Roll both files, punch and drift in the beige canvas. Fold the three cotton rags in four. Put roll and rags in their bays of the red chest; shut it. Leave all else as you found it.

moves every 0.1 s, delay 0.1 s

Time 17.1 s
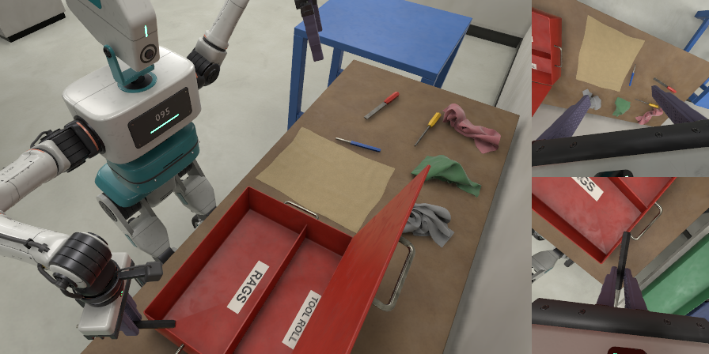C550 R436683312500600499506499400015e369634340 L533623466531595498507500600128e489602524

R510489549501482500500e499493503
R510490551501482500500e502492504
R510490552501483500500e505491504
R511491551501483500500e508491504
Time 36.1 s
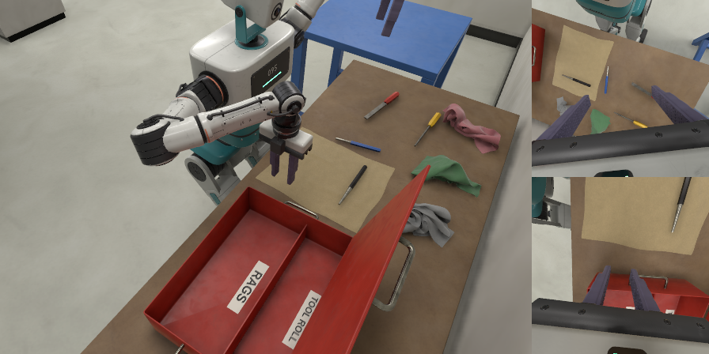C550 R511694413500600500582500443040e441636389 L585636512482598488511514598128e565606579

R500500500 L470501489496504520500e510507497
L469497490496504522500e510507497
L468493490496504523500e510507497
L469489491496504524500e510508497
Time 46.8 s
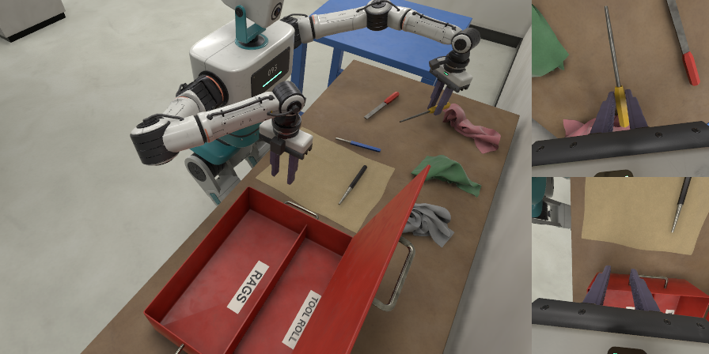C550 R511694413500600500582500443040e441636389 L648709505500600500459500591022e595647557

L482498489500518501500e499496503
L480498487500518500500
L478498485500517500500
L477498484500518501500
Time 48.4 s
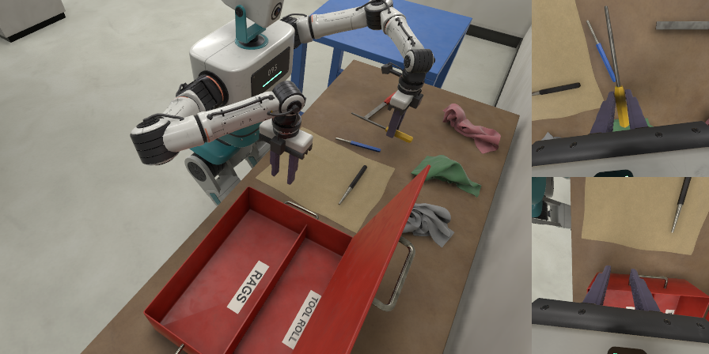C550 R511694413500600500582500443040e441636389 L604706473500600501561499580022e592641546

L471499476500518500500
L471500476500518501500
L471499476500518501500
L472499477500517500500
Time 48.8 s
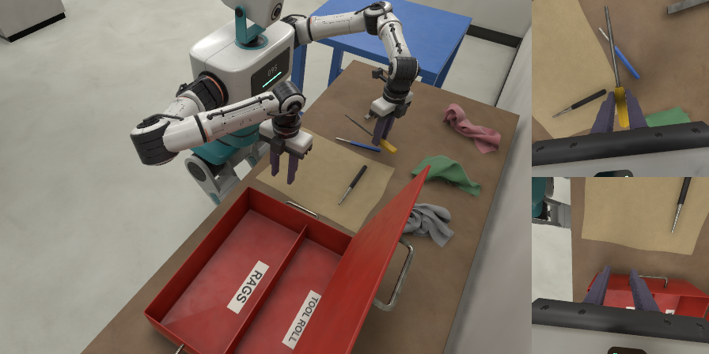C550 R511694413500600500582500443040e441636389 L589705461499600501582500557022e590640537

L473500478499517500500e491497479
L475500478499518500500
L477499479499518500500
L477500479500518500500
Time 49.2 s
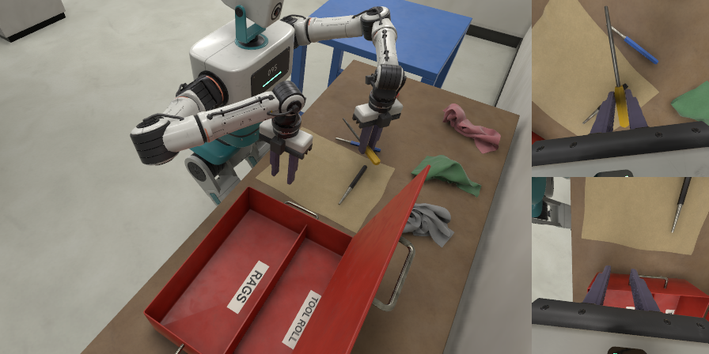C550 R511694413500600500582500443040e441636389 L577705451500600500595500532022e585640526

L479500480500518500500
L481500481500517500500
L483500482499517500500
L485500483499518500500
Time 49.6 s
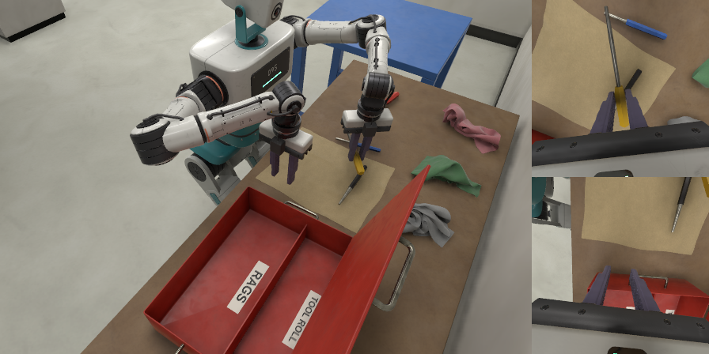C550 R511694413500600500582500443040e441636389 L568705442500600501600500505022e580641517

L486503484499517500500e489501484
L487506484500517500500
L487511484500517500500
L487516484499517500500
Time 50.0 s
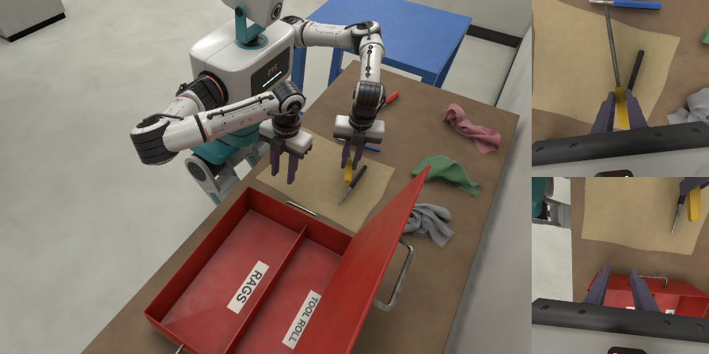C550 R511694413500600500582500443040e441636389 L562707435500600501598501478022e575643509

L489518485499517499500
L491519487499517499500
L493519491500517500500
L495517494500515500500
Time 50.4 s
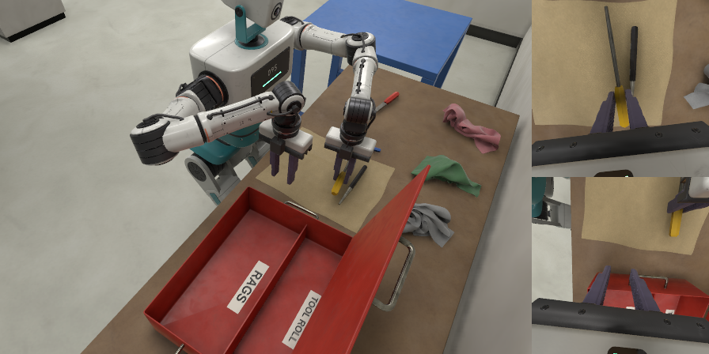C550 R511694413500600500582500443040e441636389 L557715429500600500588500453022e571648503

L498515497499509500500
L500514499
L501513500e501503500
L500512500500500500500
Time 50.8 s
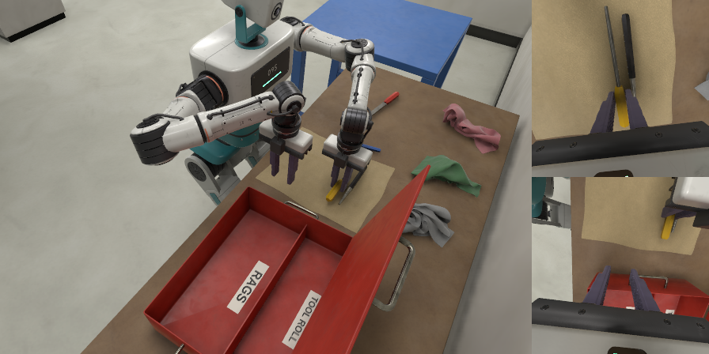C550 R511694413500600500582500443040e441636389 L556722428500600500582500443022e571653501

L499510500
L500508500
L500504500
hold
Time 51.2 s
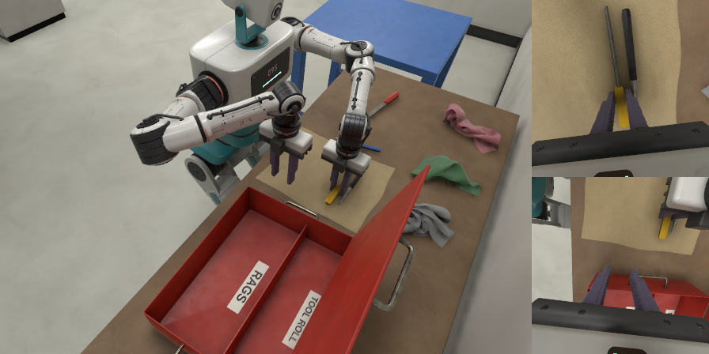C550 R511694413500600500582500443040e441636389 L556726428500600500582500443022e571654501

hold
L501500500500500500510
L501500500501500500505
hold
hold
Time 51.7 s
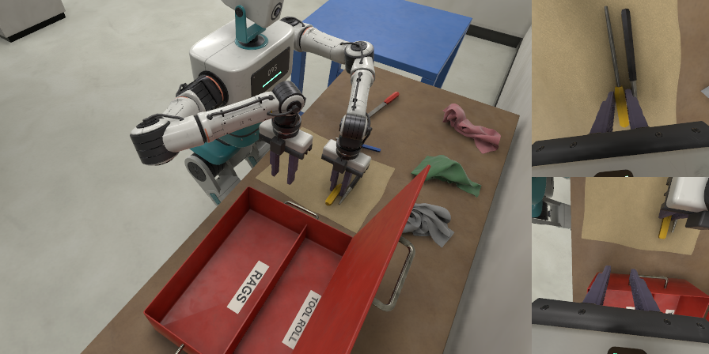C550 R511694413500600500582500443040e441636389 L556727428500600500582500443022e571654501

hold
hold
hold
hold
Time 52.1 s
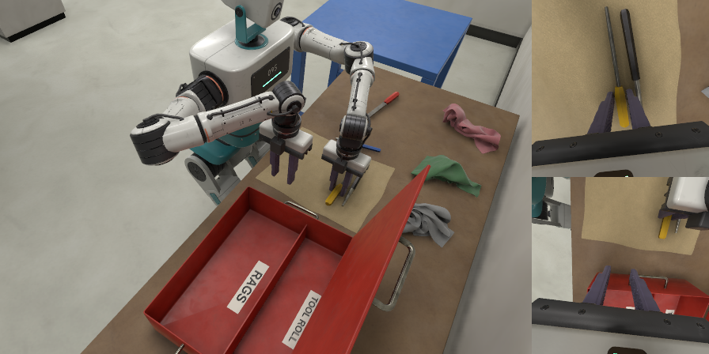C550 R511694413500600500582500443040e441636389 L556726428500600501582500443027e571654501

hold
hold
L500499500499500500503
L500493500
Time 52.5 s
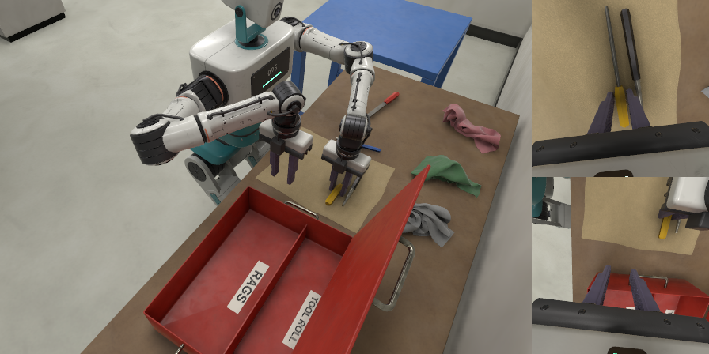C550 R511694413500600500582500443040e441636389 L556726428500600501582500443027e570654501

L500486501
L501479502
L501475502
L501476502
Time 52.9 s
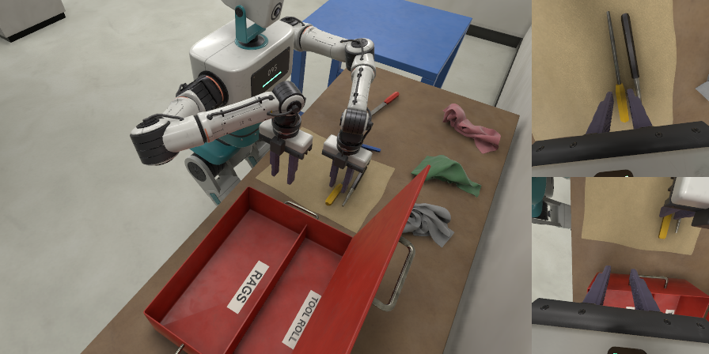C550 R511694413500600500582500443040e441636389 L556721428500600500582500443030e571652502

L501481503501500500500
L503487505501501500500
L504493508500501500503
L506496512500501500500e509492512
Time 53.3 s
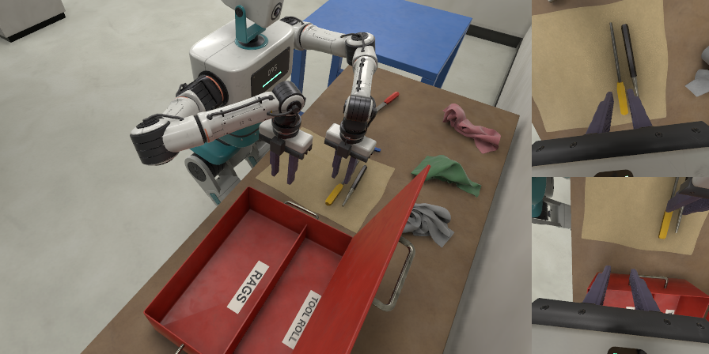C550 R511694413500600500582500443040e441636389 L557712429500600500582500443030e571648503

L509496516500502500504
L511495521
L513496526500502500500
L515496529
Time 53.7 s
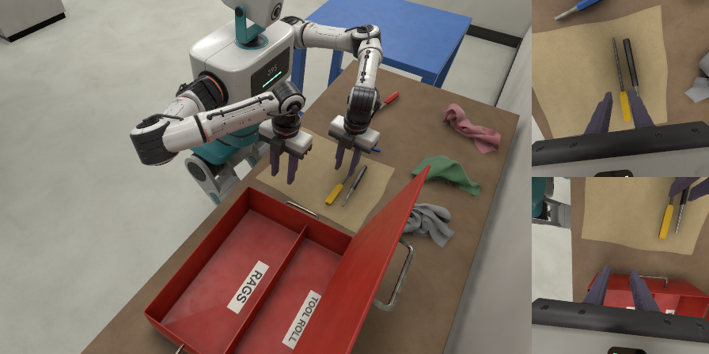C550 R511694413500600500582500443040e441636389 L561710436500600500581500441034e577645510

L517496532501501500500
L519496535501502500503
L520497538e517495536
L521497540501501501500
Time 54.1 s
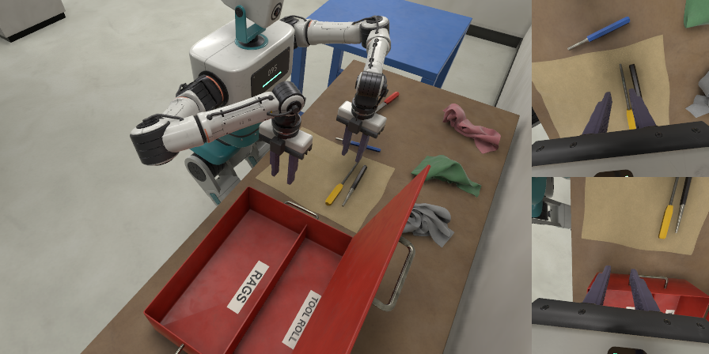C550 R511694413500600500582500443040e441636389 L568708451501600500579499439037e586644524

L522497542501502500500
L523498543
L523498544501501500503
L524497545501502501500e506501545
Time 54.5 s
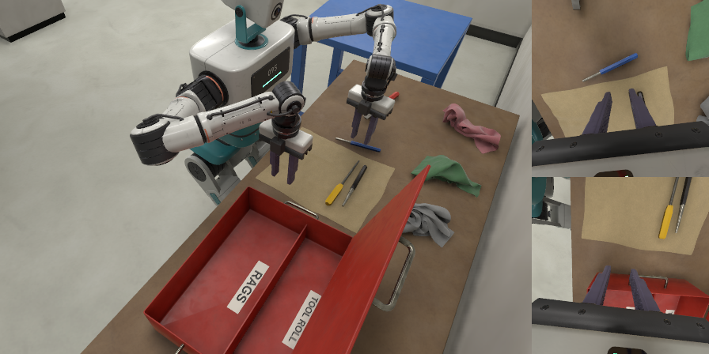C550 R511694413500600500582500443040e441636389 L578707469501600500578499437037e593644543

L525498545
L525498545501501500500
L524498545501502500500
L524498544
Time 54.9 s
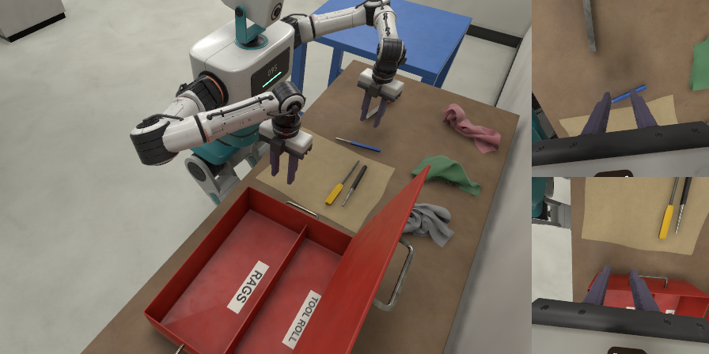C550 R511694413500600500582500443040e441636389 L589706489500600500576500435040e594646564

L524499543501501500503e493506540
L523499542501502500500e491505537
L523499540500502500504e490506534
L522499537
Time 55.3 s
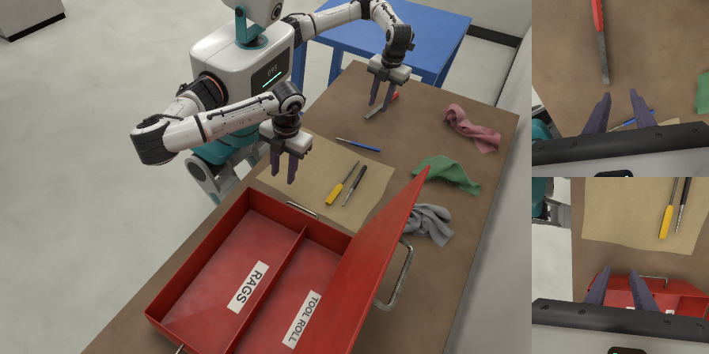C550 R511694413500600500582500443040e441636389 L599706508500600500574500433042e592650582

L521499535501501499500
L519499531
L518499529501501500500
L516500525500502500500
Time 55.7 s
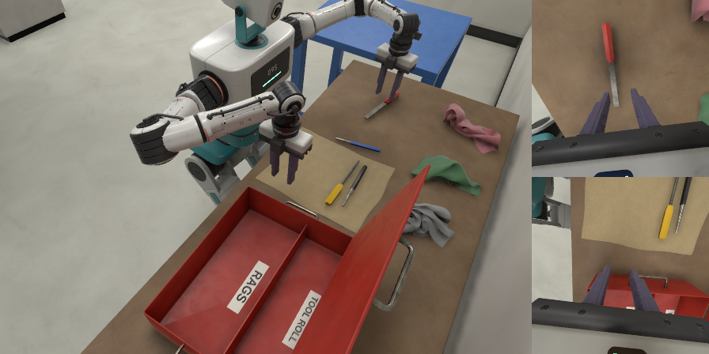C550 R511694413500600500582500443040e441636389 L609705524500600500573500432044e587653594

L514501521500502500503
L513504518
L513509516
L511515515
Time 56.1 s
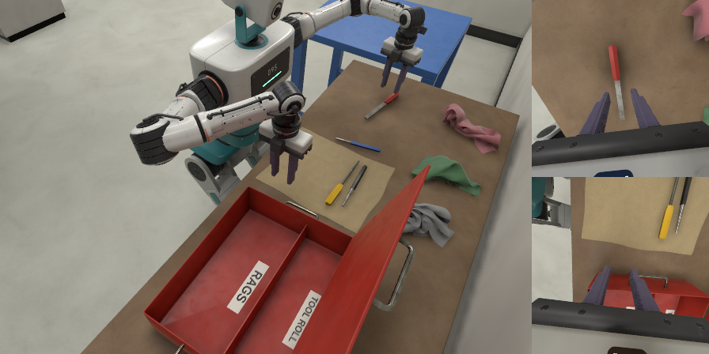C550 R511694413500600500582500443040e441636389 L615706534500600500571500430045e584656600

L510518513501501499500
L509517511
L506515508
L503508504500500500500
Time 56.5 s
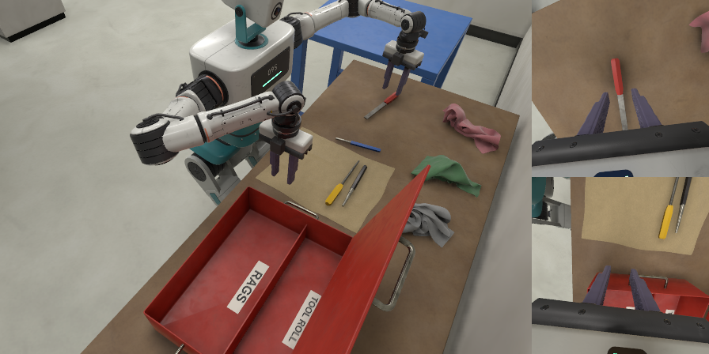C550 R511694413500600500582500443040e441636389 L620713540501600500571500429047e582658603

L501502501
hold
hold
L500508501
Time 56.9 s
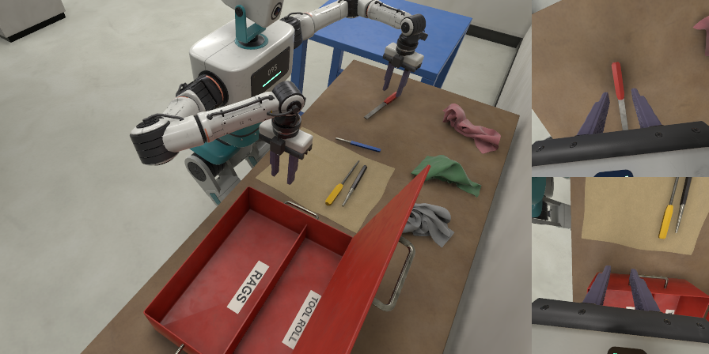C550 R511694413500600500582500443040e441636389 L621715541500600500571500429047e582659604

L500516501500500500497
L499521501
L499521501
L499518500
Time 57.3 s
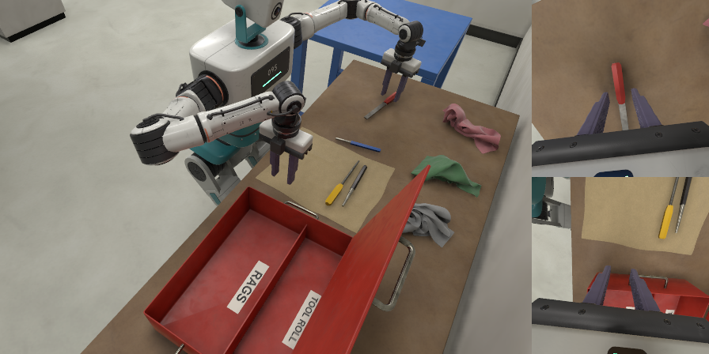C550 R511694413500600500582500443040e441636389 L620722541500600501571500429047e581660605

L500513500
L500506500
hold
L500500500
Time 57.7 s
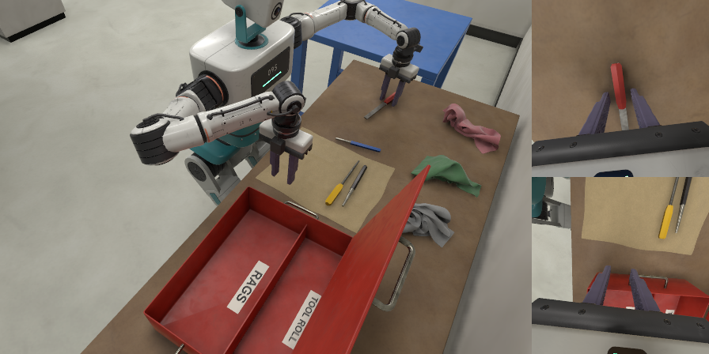C550 R511694413500600500582500443040e441636389 L620727541500600501571500429044e581662605

L500500500500500500486
hold
hold
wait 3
L500500500500500500470
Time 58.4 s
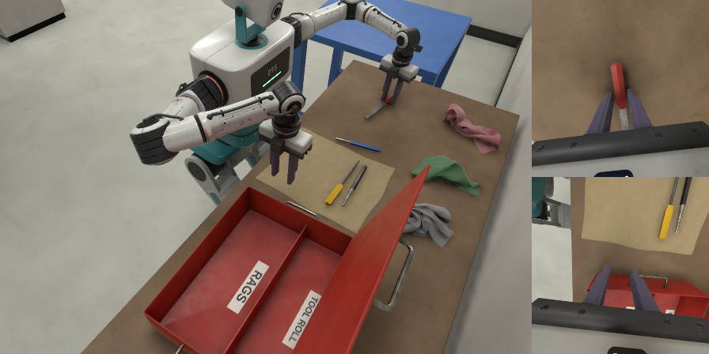C550 R511694413500600500582500443040e441636389 L620727541500600501571500429030e581662605

hold
hold
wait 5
L500491500
L500481499
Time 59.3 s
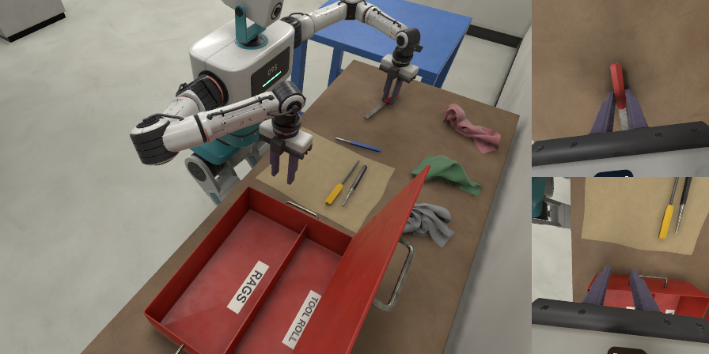C550 R511694413500600500582500443040e441636389 L620727541500600501571500429022e581662605

L500474498500499500500e501490497
L499473498
L499477497
L498484497
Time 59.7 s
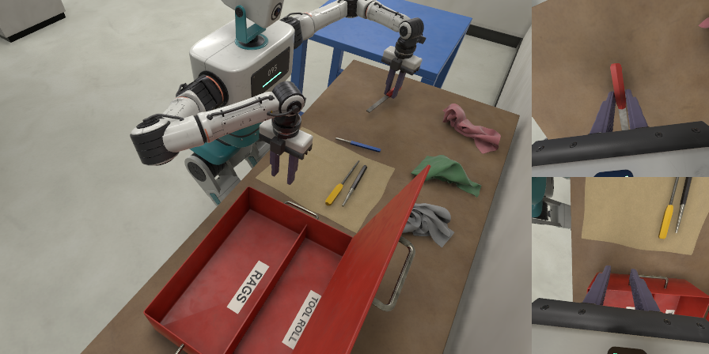C550 R511694413500600500582500443040e441636389 L620718541501600500571500430022e581659604

L497491494500499500500
L496496491500498500500
L493498487500498500500
L489498483500498500500
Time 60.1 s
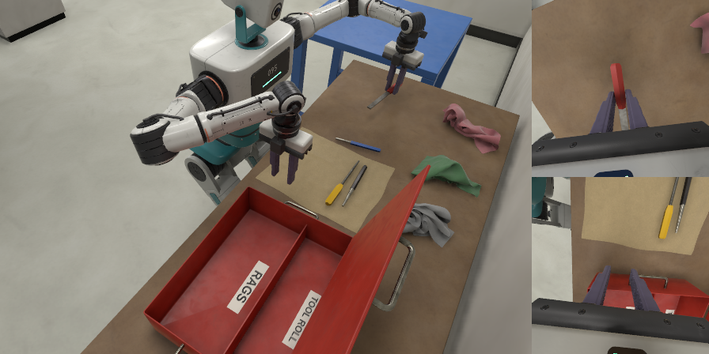C550 R511694413500600500582500443040e441636389 L619712538501600500572500431022e583657602

L486498478
L484499474499499500500
L481499470499498501500
L479498468500498501500
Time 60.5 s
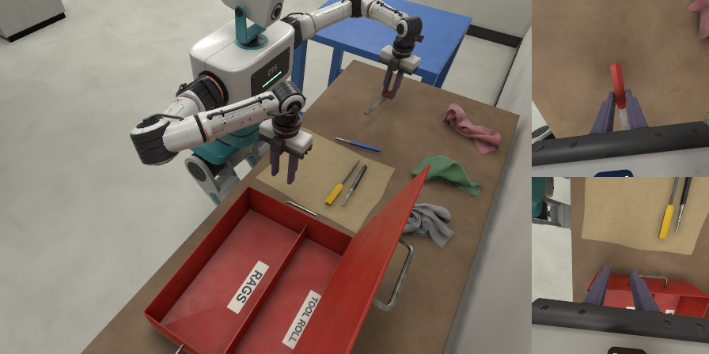C550 R511694413500600500582500443040e441636389 L613711529501600500574500433022e586656597

L478498465500498500500e511491475
L476499463e510490474
L475499461500498500500e511492469
L474499460e510491465
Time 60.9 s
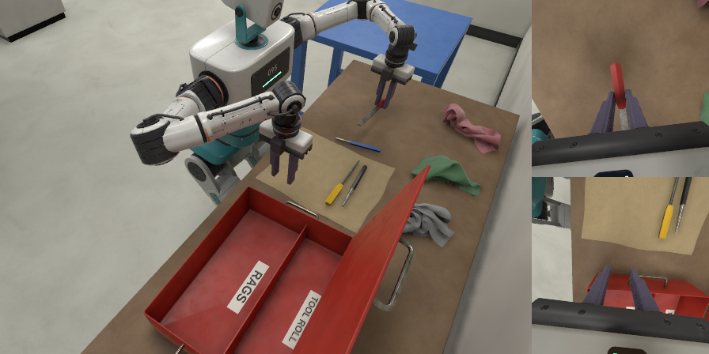C550 R511694413500600500582500443040e441636389 L603711513501600500576500435022e591652586

L474499459499498501500
L474498458
L473499459499498500500
L473499459
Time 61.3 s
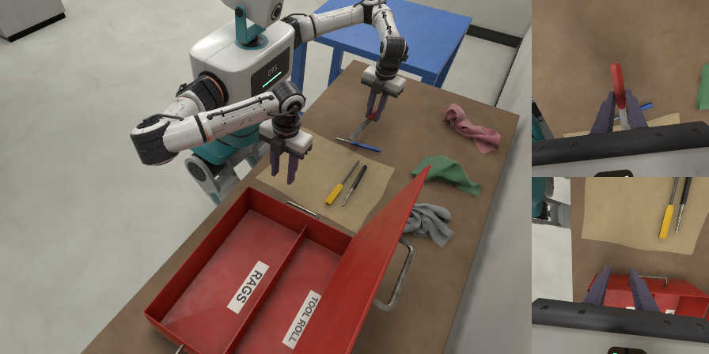C550 R511694413500600500582500443040e441636389 L592710495500600500578500437022e594649570

L474499459500499500500e499491457
L475499460500498500500e496491458
L476500463499498500500e494494461
L477500465499498500500
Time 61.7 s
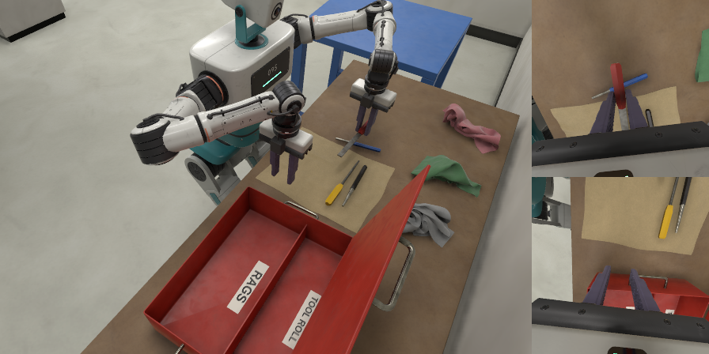C550 R511694413500600500582500443040e441636389 L580710477501600501580500440022e594646550

L479499467
L481499469499498500500
L483500473
L485501477499499500500
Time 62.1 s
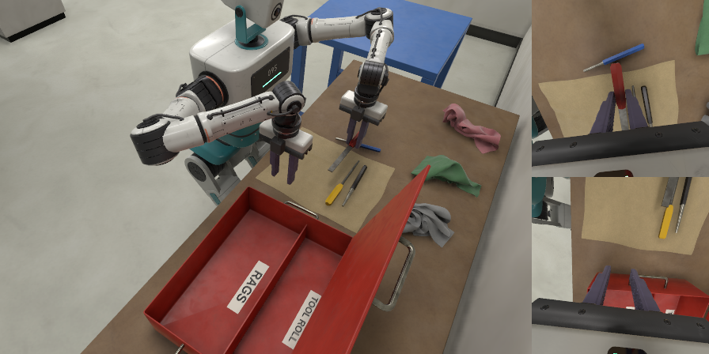C550 R511694413500600500582500443040e441636389 L570710462501600501581500442022e590645534

L487508479500499500500
L488516481e492504480
L491522485
L493523489
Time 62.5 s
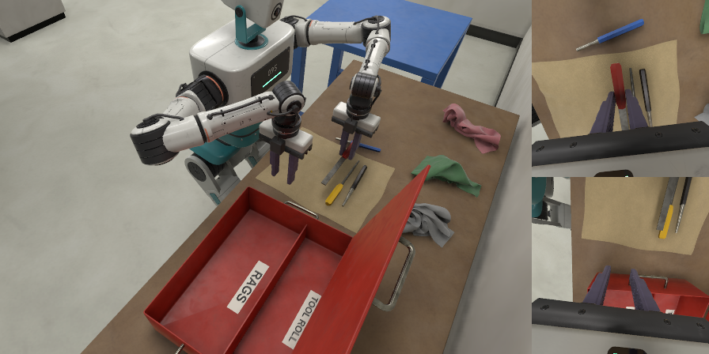C550 R511694413500600500582500443040e441636389 L564714453501600501582500443022e586646524

L496520494
L499514498
L500511499
L500510500
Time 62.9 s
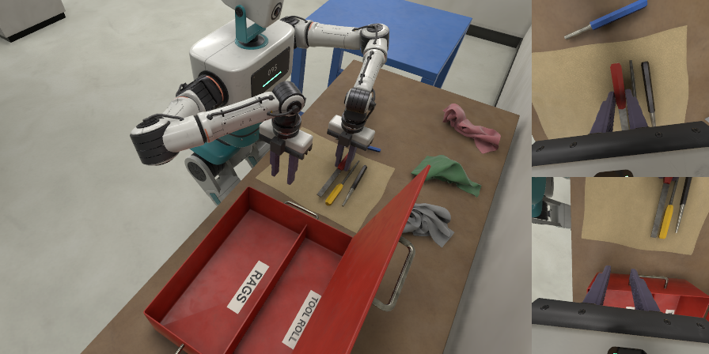C550 R511694413500600500582500443040e441636389 L562722449501600501582500443022e585650520

L500508500
L500505500
L500503500
hold
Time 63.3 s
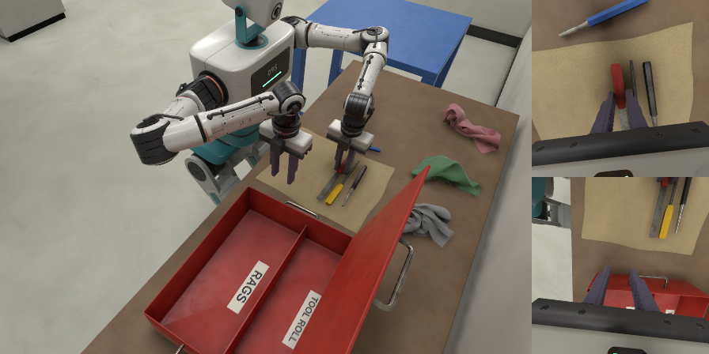C550 R511694413500600500582500443040e441636389 L562726449501600501582500443022e586652520

hold
hold
L500500500500500500510
L500500500500500500504
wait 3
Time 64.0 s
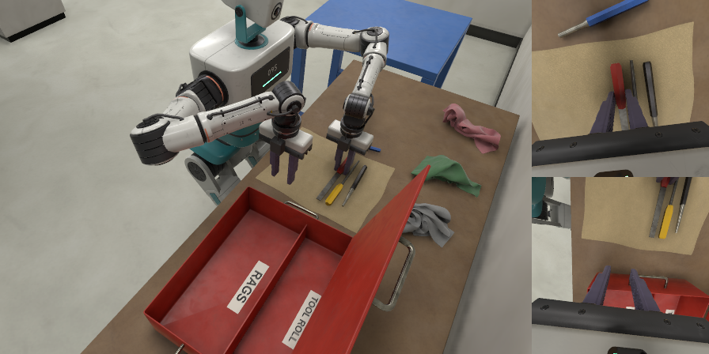C550 R511694413500600500582500443040e441636389 L562727449501600501582500443025e586652520

hold
hold
hold
hold
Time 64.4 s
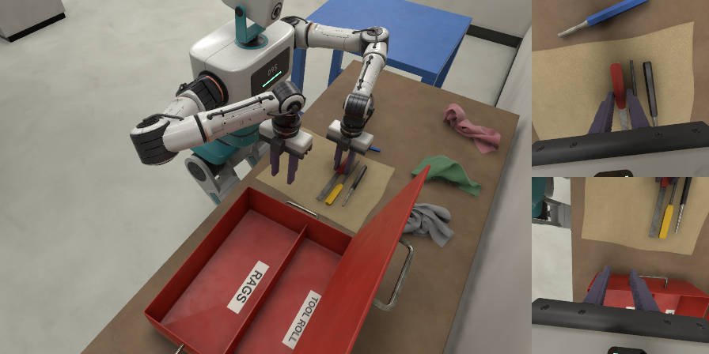C550 R511694413500600500582500443040e441636389 L562727449501600501582500443026e586652520

hold
L500497500
L500491500
L500484500500500500503
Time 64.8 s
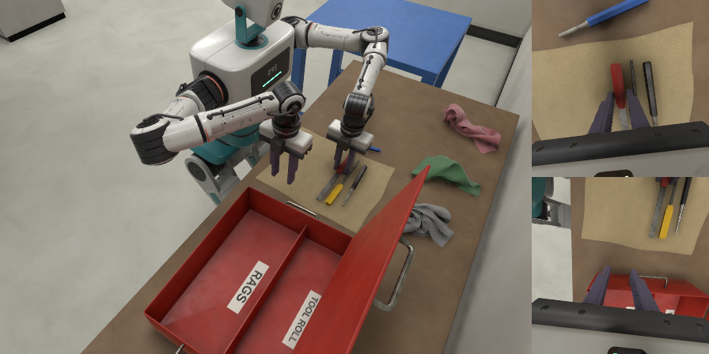C550 R511694413500600500582500443040e441636389 L562726449501600501582500443026e586652520

L501478501
L501477502e499486505
L501480502
L501485502500496500500
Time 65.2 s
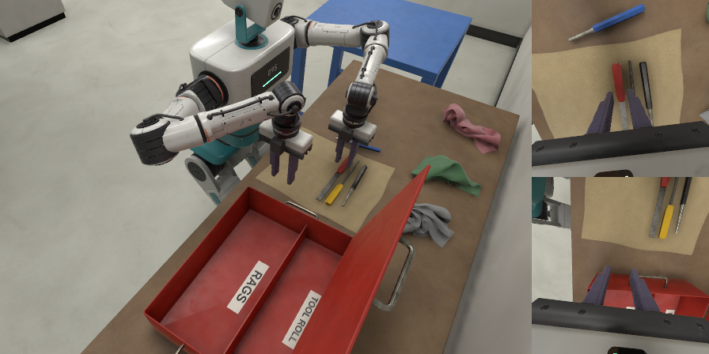C550 R511694413500600500582500443040e441636389 L563716450501600500582500443029e585648521

L501491502500488500500
L503495505500483500500
L504497506500481500500
L505497508500481501503
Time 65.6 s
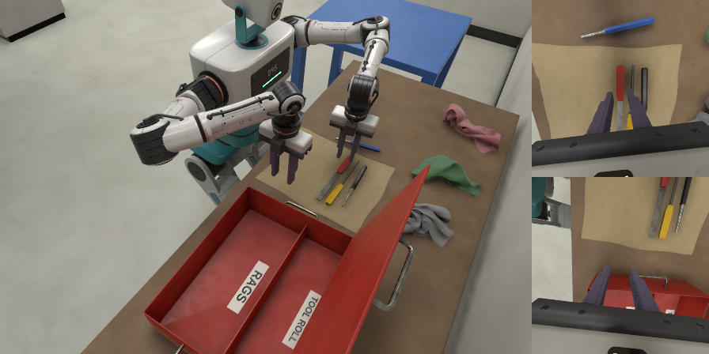C550 R511694413500600500582500443040e441636389 L564712451501600500592499460029e585645523

L507497509500482500500e503494510
L508497510500482500500e503493511
L508497511500482500500
L509497512500481500500
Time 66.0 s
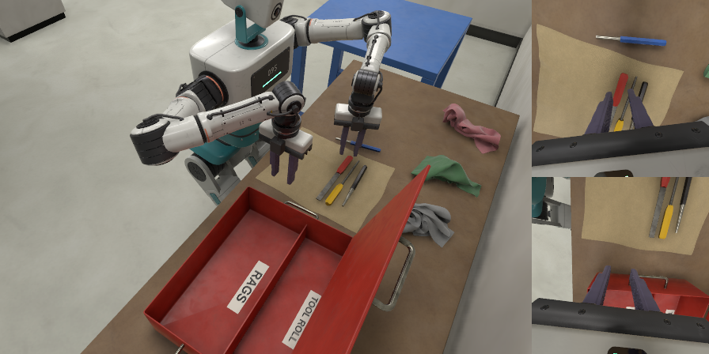C550 R511694413500600500582500443040e441636389 L566711455500600500599500484032e587643527

L510497513501481500500
L511498514501482501503
L511498514500482500500
L511498515500482500500
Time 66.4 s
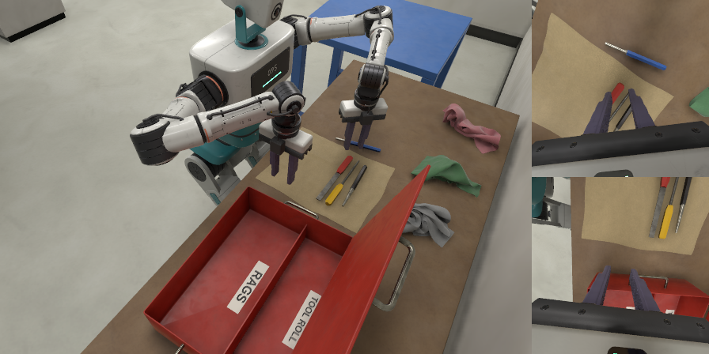C550 R511694413500600500582500443040e441636389 L571710462500600500599500516035e589642533

L511498514500482500500e503495516
L511499514500482500500e502494515
L510499514500481500500
L510499514501481500503
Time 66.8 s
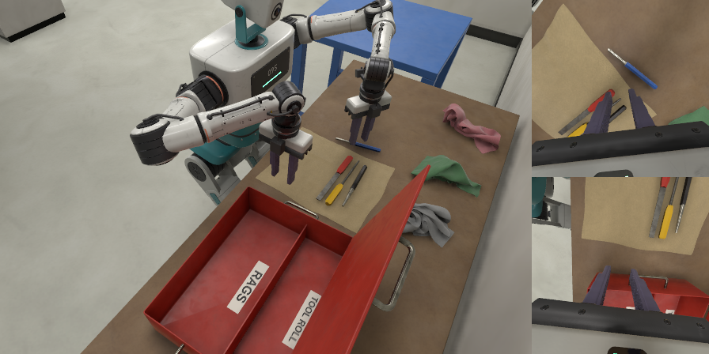C550 R511694413500600500582500443040e441636389 L575709467500600500592500540035e591640541

L510498512501482500500
L509499511500482500504
L508500511500482500500
L508500510500482500505
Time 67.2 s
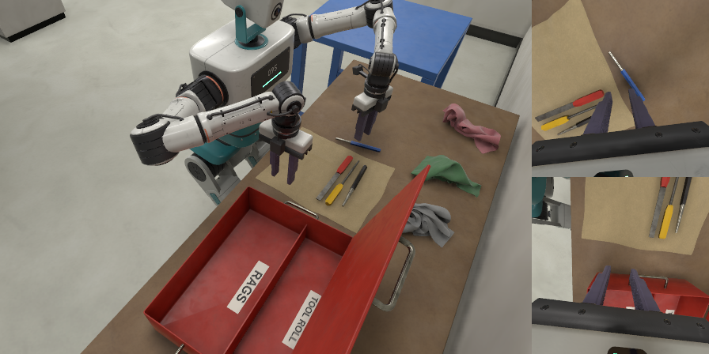C550 R511694413500600500582500443040e441636389 L580709473500600500574500567038e592640546

L507500508500482500500
L506503506500483500500e500497507
L505509505500485500500e500499505
L504515504500487500500e501503504
